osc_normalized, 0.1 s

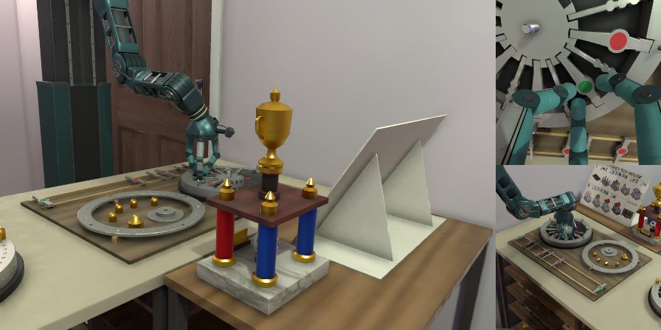R 517 -7 62, 1 -2 -100, -40 -92 1, 22, tips 0 -12 153, 27 16 154, -12 7 153. Base. Camera 1260 -828 353, -56 79 -24, 81 59 5

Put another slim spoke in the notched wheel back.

[0.000, -0.001, 0.002, 0.000, 0.000, 0.000, 0.68, 0.000, -0.032, 0.000, -0.033, -0.020, -0.001, -0.014, 0.007, -0.006, 0.000, 0.000, 0.000]
